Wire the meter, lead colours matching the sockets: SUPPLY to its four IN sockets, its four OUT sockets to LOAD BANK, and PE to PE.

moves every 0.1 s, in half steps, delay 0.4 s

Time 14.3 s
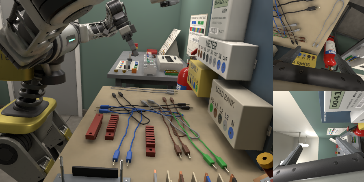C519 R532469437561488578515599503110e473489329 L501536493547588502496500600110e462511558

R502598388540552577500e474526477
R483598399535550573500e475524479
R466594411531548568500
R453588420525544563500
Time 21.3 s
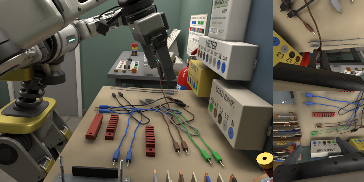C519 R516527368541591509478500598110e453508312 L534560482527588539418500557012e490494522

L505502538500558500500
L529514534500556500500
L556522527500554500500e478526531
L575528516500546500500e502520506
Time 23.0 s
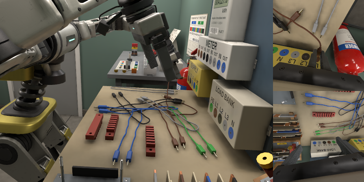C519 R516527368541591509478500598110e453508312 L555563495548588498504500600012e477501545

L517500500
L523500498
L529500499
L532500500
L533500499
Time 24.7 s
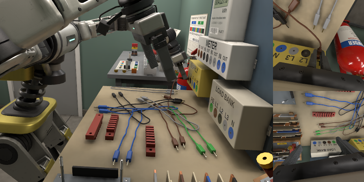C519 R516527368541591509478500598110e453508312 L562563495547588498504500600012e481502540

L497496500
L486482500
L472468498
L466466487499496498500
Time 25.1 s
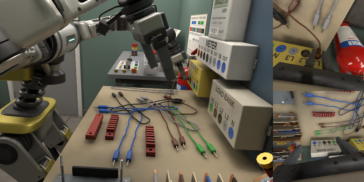C519 R516527368541591509478500598110e453508312 L562563495547588498504500600021e481502541

L468472472499494496500
L475484444500488493500
L479494422500482490488e529476455
L481500411501478487500
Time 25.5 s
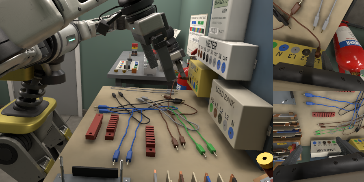C519 R516527368541591509478500598110e453508312 L559560495547588498504500600021e479500542

L480500413502478486490
L485508423502476486500
L490522434502476486500
L493546446502480489500e536514430
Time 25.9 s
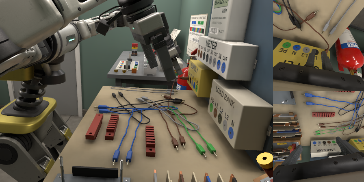C519 R516527368541591509478500598110e453508312 L553556484552586502495500600016e481496538

L498566460500486493500e530524442
L501562477499492496500
L503546493500494497500
L503524500
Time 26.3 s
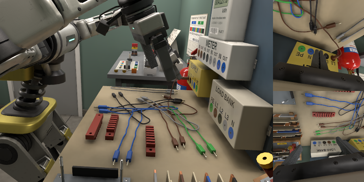C519 R516527368541591509478500598110e453508312 L549558467559580514478499597002e490494523

hold
L500500500
hold
L500502497500502500495
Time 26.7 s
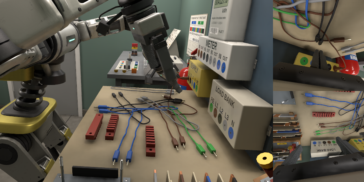C519 R516527368541591509478500598110e453508312 L549570461561577519470500595002e495500513

L497512482500506500500
L492524469500510500500
L493530473
L497530490
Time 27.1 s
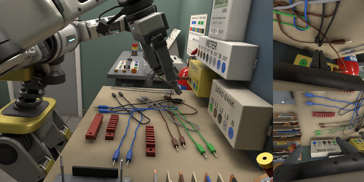C519 R516527368541591509478500598110e453508312 L549571461561577520470500595002e495500513

L499518498
L499506498
L494502487500502500500
L489502478
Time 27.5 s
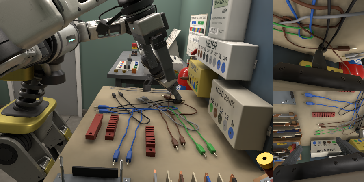C519 R516527368541591509478500598110e453508312 L548576456562577517474500597000e497503510

L487502475
L488502476
L491504484
L498500494e500494493
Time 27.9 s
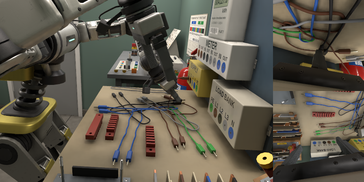C519 R516527368541591509478500598110e453508312 L548577454562576516475500597000e497505509

L502482503
L505468511
L511474534500498500500
L520486552500496500510
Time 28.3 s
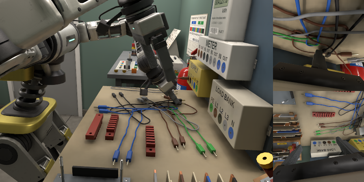C519 R516527368541591509478500598110e453508312 L546578450562577516475500597000e498505505

L521492551500498500506
L514494534
L507498517e495492511
L502500506500498500500
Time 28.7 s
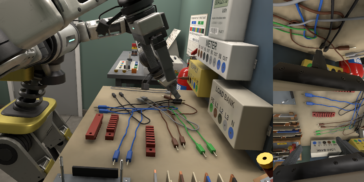C519 R516527368541591509478500598110e453508312 L547573455562577517474500597000e497502509

hold
hold
hold
hold
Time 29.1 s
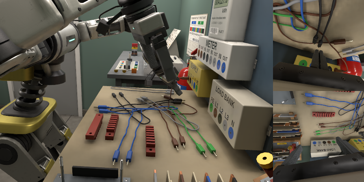C519 R516527368541591509478500598110e453508312 L550572462562577517473500596002e495501515

L507504503500500500517
L513506505
L516512508
L515516507
L508522504
L503524500
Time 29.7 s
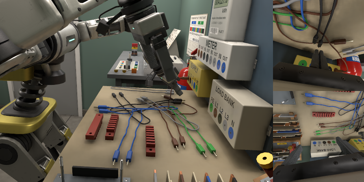C519 R516527368541591509478500598110e453508312 L551572462562577517473500596018e495501515

L500524500
L498518501
L497510507
L495502513
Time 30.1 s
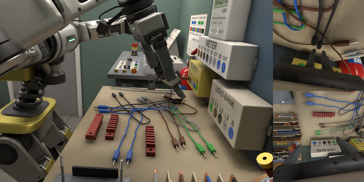C519 R516527368541591509478500598110e453508312 L553576463562577518473500596019e495504515

L491500511
L486500505
L484500499
L486500498
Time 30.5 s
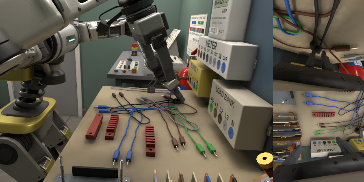C519 R516527368541591509478500598110e453508312 L553580464562577517473500596019e496506515

hold
L497500500
L499500498500500500481
hold
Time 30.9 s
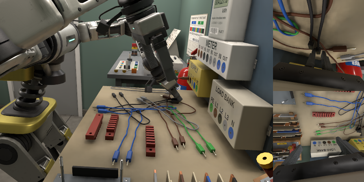C519 R516527368541591509478500598110e453508312 L550580465562577517473500596019e495506517

hold
hold
hold
hold
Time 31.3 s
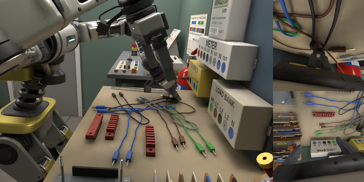C519 R516527368541591509478500598110e453508312 L550580465562577517473500596012e495506517

hold
L509500509e498494501
L517500517
L521498519
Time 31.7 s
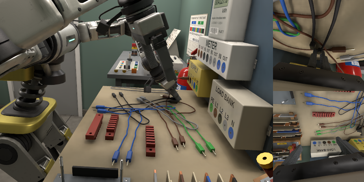C519 R516527368541591509478500598110e453508312 L550580465562577517473500596012e495506517

L518498514
hold
L503500500500500500510
L502500499500500500509
